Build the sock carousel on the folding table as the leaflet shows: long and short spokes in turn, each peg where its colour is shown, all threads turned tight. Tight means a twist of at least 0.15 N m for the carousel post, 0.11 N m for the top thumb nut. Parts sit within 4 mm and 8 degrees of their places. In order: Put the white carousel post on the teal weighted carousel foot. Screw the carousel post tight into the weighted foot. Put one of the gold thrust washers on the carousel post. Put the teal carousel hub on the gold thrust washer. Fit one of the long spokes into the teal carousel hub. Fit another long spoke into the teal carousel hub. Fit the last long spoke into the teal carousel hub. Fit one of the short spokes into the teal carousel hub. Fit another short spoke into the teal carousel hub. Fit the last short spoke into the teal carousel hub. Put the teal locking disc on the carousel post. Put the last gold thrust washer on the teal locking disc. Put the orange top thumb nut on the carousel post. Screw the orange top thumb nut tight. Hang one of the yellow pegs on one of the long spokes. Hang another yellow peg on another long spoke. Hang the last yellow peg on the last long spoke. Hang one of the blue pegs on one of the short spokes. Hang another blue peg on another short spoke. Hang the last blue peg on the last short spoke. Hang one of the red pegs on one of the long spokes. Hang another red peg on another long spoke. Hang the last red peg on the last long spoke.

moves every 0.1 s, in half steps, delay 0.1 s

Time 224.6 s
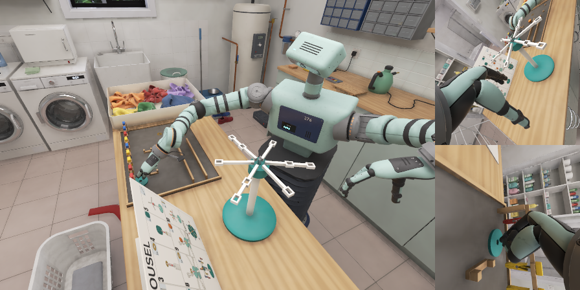C537 R431653396452587512455488412000t518537568i515540604m505537563e480621484 L584585322500600499597500478081t513510603i518411604m503410605e664567351

hold
hold
R490508502
R482518504
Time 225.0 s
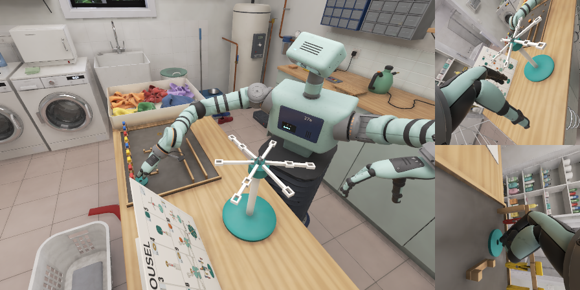C537 R431653396452587512455487412000t518537568i515540604m505537563e480621484 L584585322500600499597500478081t513510603i518411604m503410605e664567351

R482518504499500497500
R487512503
R495506502
R501502503i500499500
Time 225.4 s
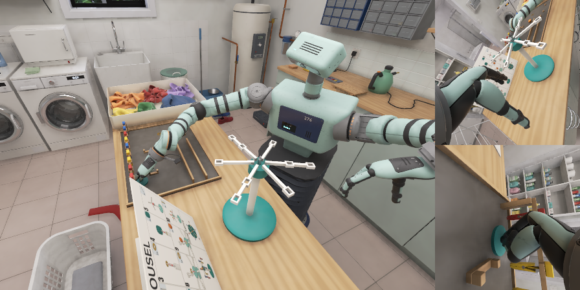C537 R427657396453588512455488412000t518537568i515539604m505537563e480622483 L584585322500600499597500478081t513510603i518411604m503410605e664567351

R519502503i500499500
R538500501i500499500
R547500501i499500500
R548500502i499501500
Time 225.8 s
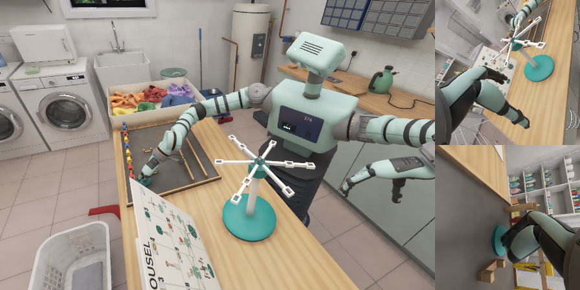C537 R434657397453588512455488412000t518537568i515539604m505537563e481623485 L584585322500600499597500478081t513510603i518411604m503410605e664567351

R551500501e502502505
R549500500
R547498501i499502501
R540498500
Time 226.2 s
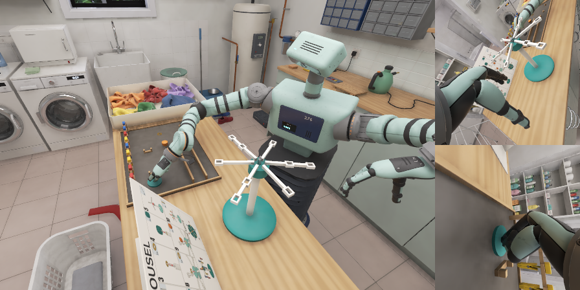C537 R443657397453587512455487412000t518537567i515539604m505537563e481624486 L585585322500600499597500478081t513510603i518411604m503410605e664567351

R524500501
R511496501
R517472497
R528444494499500497500
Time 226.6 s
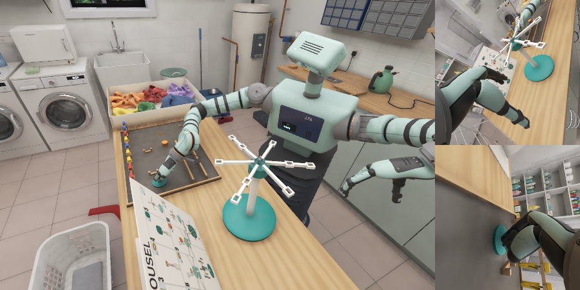C537 R448655396453588512455488412000t518537567i514542605m505537563e481624486 L584585322500600499597500478081t513510603i518411604m503410605e664567351

R530434495496502487500i500499500
R524438496491502473500
R513452497490502466500
R504464500489502463500
